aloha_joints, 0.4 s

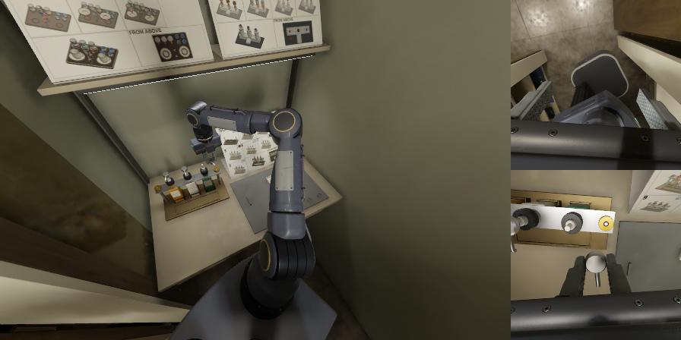R joints 36 46 57 74 -57 86 34, 547 -302 241, 0 1 -100, -21 -98 -1, 26. L joints 6 -33 -12 112 -26 94 35, 169 385 390, 0 0 -100, 82 -57 0, 110. Torso joints 587. Base. Head -45 48. Camera 27 -56 779, 47 -47 -75, -71 -70 0
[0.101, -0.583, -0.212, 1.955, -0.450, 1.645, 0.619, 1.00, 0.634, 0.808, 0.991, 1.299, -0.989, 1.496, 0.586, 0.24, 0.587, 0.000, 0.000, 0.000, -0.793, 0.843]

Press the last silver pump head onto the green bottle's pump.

[0.101, -0.584, -0.212, 1.953, -0.450, 1.648, 0.618, 1.00, 0.437, 0.881, 0.921, 1.051, -0.991, 1.589, 0.714, 0.01, 0.587, 0.000, 0.000, 0.000, -0.792, 0.843]
